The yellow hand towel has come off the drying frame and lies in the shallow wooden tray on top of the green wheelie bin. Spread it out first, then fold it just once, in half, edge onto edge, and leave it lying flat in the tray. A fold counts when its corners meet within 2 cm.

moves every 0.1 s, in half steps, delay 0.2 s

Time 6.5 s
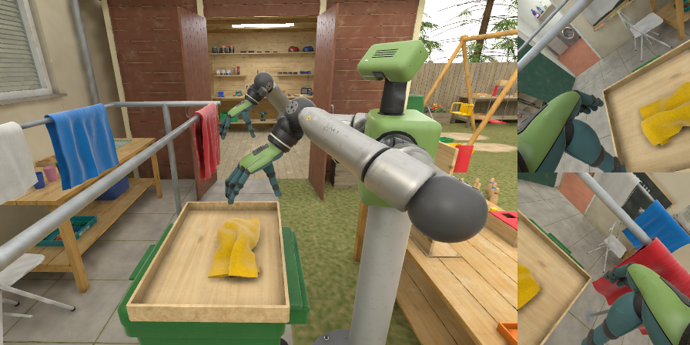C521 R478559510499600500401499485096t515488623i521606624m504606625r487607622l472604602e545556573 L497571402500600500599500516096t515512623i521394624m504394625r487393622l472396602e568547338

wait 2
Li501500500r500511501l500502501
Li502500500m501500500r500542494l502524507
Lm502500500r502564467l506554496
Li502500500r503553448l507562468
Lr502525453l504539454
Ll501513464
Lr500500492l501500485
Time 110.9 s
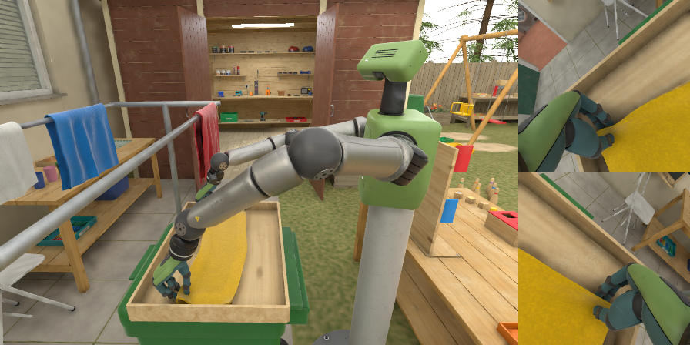C521 R448636493526597500403526500012t515533624i524559626m507559625r490541560l478540555e535572532 L448636389526597500597474500012t515468624i525442626m506440625r490460560l479460555e526536368

Rt500497500l500500502 Lt500502500r500500502
Rm500499500 Li500499500l501501502
Rt500501500i500499500 Ll500500501
Ll500500501
Ll500500501
hold
Rt500498500i500502500m500502500 Lt500501500i500499500m500499500
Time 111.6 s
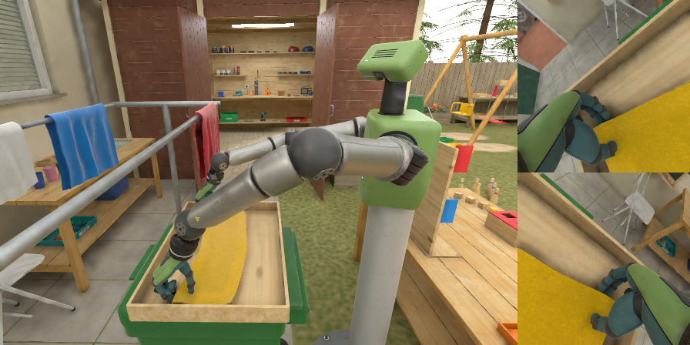C521 R448636493526597500403526500035t515522624i523572625m506572625r490540566l478539560e535572532 L448636389526597500597474500036t515478624i524428625m506428625r490460566l479461559e526536368

R498496499 L500496500t500504500i500497500m500497500
R498486499 L498486499
R498472499 L498472499
R499460502 L499458502500502500500
R502454501499500502500 L506452501500504504500
R508458501 L516454498502504510500
R520472505500500504500e501478551 L532460497506508516500t500506500i500494500m500494500e551472460
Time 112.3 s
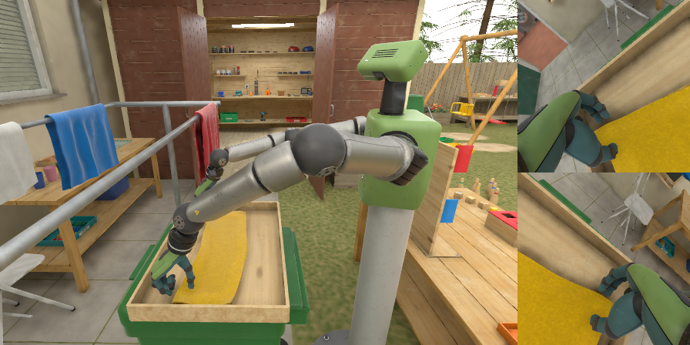C521 R448631493526597500403526500039t515520624i523574625m506574625r490540566l478539560e535569533 L447630389526597500597474500042t515482624i524425625m506425625r490460566l479461560e528533367

R528484506500500509500 L547470497507514523500t500510500i500489500m500489500e568478447
R534494507500500511500 L560478499507516527500e582492436
R537500506500500511500 L566482499508516530500
R535502505500500509500 L559486500509516528500e587520438
R531502505500500509500 L552488502509514524500e580524450
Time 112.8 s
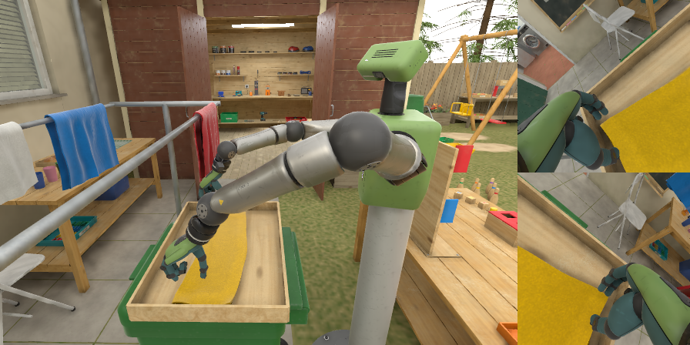C521 R453624494519598500402519500039t515520624i523574625m506574625r490540566l478539560e536564547 L456621388508600502599493489059t515490624i524415625m506416625r490460566l479461560e544527355

R529502504499500506500 L546488501508514521500e571524460
R529502504499500506500 L544488500506512520500e565518468
R524500504499500506500 L540490498504510520500
R523502504499500506500 L540490498504510520500
R523502504500500504500 L539492496505510518500
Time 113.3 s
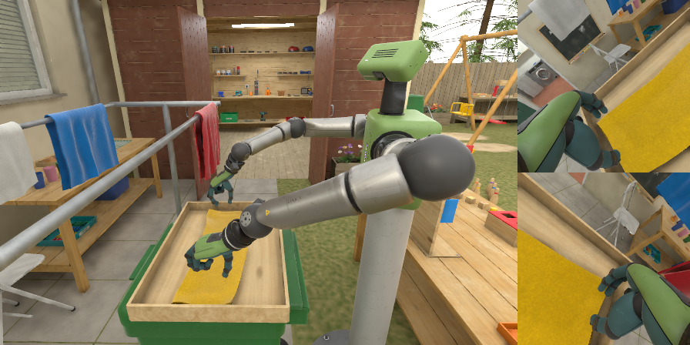C521 R462624496511599500401511500039t515520624i523574625m506574625r490540566l478539560e539563559 L469617389485598510596517477063t515492624i524414625m506414625r490460566l479461560e565534341

R523500504500500504500 L537492497506510516500
R520500505501500507500 L534494498504510515500
R521502503 L536494499504510515500
R521502503500500504500 L535494496506508516500
R521502503499500506500 L534494498505508518500
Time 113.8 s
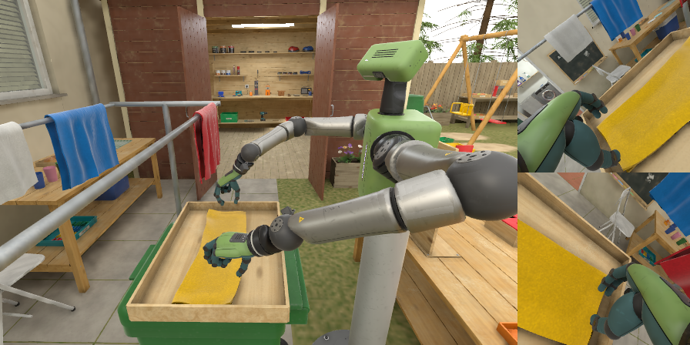C521 R467624497505600500400505500039t515520624i523574625m506574625r490540566l478539560e541563565 L479614389469594517589535469063t515492624i524414625m506414625r490460566l479461560e581539336

R521502503499500506500 L535492500505510518500
R523500504499498506500e508494517 L538492499505510518500
R526500505501500507500 L543492497506512520500
R526500505501500507500 L544490500508512521500
R521502503500500504500 L533494500505510518500
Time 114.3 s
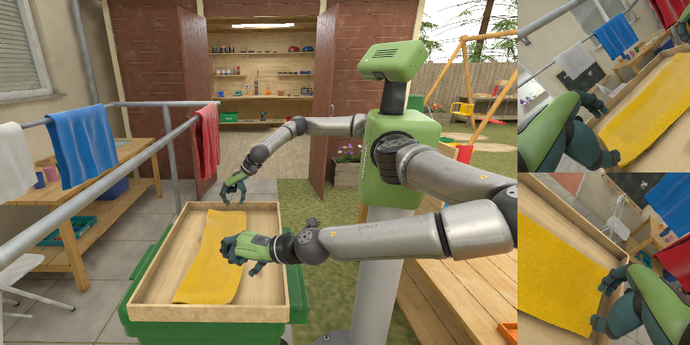C521 R473625498499600499400499500039t515520624i523574625m506574625r490540566l478539560e544563570 L488612388456586524579550464063t515492624i524414625m506414625r490460566l479461560e598550334

R514502502500500504500 L522496501504506511500
hold
L503500499
L498502499500500500500
hold
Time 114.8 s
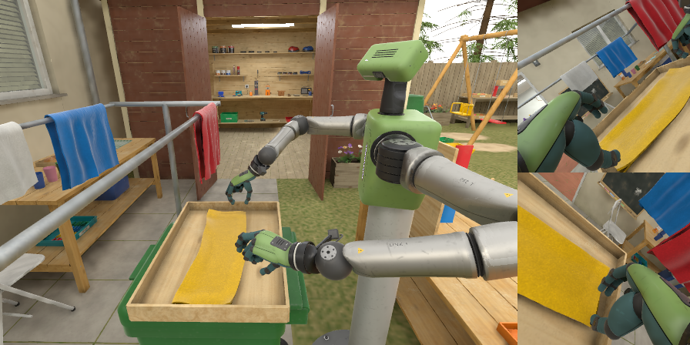C521 R478625498494600500400494500039t515520624i523574625m506574625r490540566l478539560e546563574 L495610389447579531568561461063t515492624i524414625m506414625r490460566l479461560e611559336

L500500500
R499498502
R502492505500494500500
R504486511498488499500
R503478517499482497500
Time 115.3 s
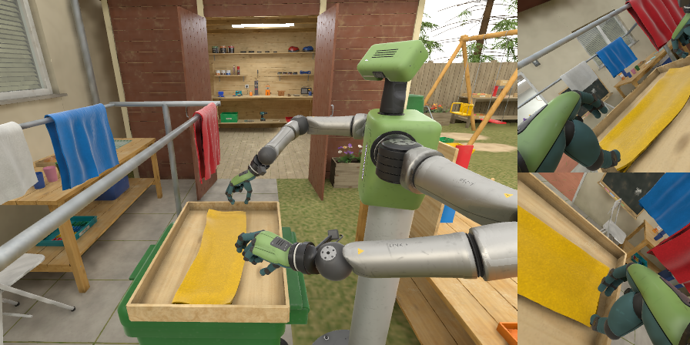C521 R478625499494600500400494499039t515520624i523574625m506574625r490540566l478539560e546563574 L495610389447579531568561461063t515492624i524414625m506414625r490460566l479461560e611559336

R504474520501480498500
R503476517500484500500
R503486512500490500500
R501494507500494500500
hold
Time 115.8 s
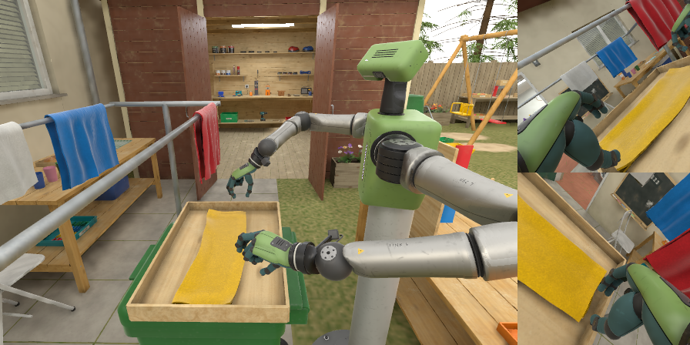C521 R479619503495600499401495485039t515520624i523574625m506574625r490540566l478539560e549560580 L495610389447579531568561461063t515492624i524414625m506414625r490460566l479461560e611559336

hold
R511494496498498504500t500498500i500502500m500502500
R524484491498494510500t500493500i500507500m500507500
R543472487494490517500t500488500i500512500m500512500e523494528
R558464483494486524500e529496537
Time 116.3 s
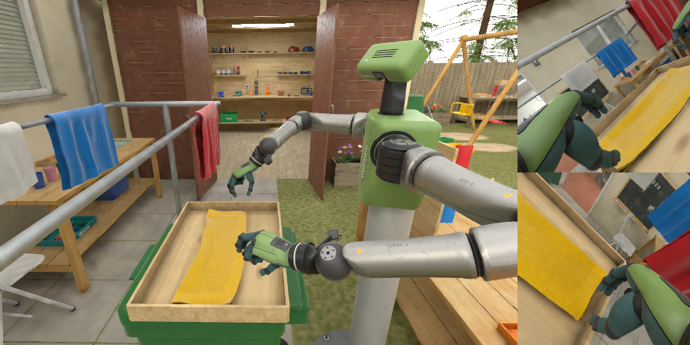C521 R481618503493600498402493481041t515519624i523575625m506575625r490540566l478539560e551559582 L495610389447579531568561461063t515492624i524414625m506414625r490460566l479461560e611559336

R564462481492484527500e531504538
R562464480493484525500
R549472485494488519500
R531482490496492514500
R516492494
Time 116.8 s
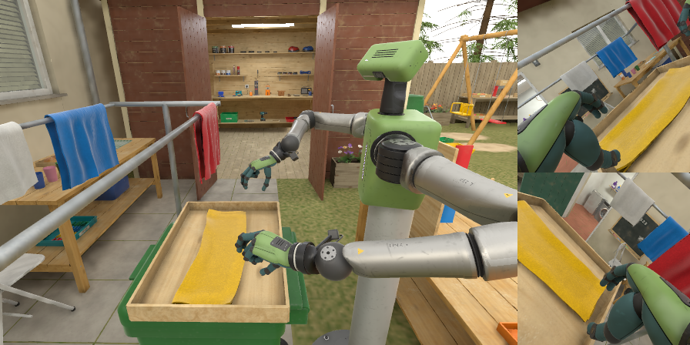C521 R495608497472595490409470470063t515508624i523586625m506586625r490540566l478539560e558560590 L495610389447579531568561461063t515492624i524414625m506414625r490460566l479461560e611559336

hold
hold
hold
hold
hold
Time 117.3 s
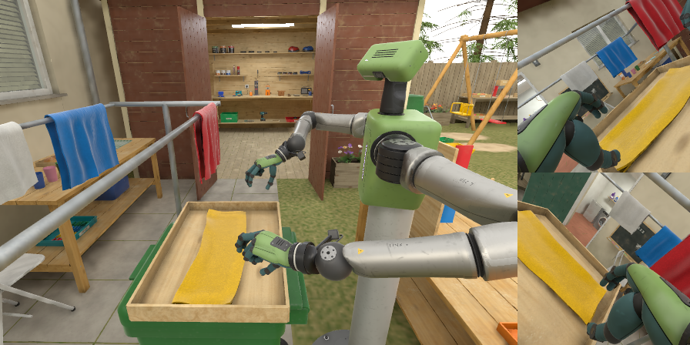C521 R498606496468594488412466468063t515508624i523586625m506586625r490540566l478539560e560561592 L495610389447579531568561461063t515492624i524414625m506414625r490460566l479461560e611559336

hold
hold
hold
hold
hold
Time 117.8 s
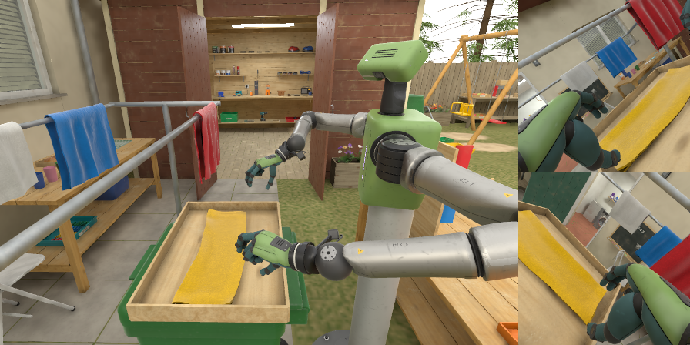C521 R498606496468594488411466468063t515508624i523586625m506586625r490540566l478539560e560561592 L495610389447579531568561461063t515492624i524414625m506414625r490460566l479461560e611559336

done
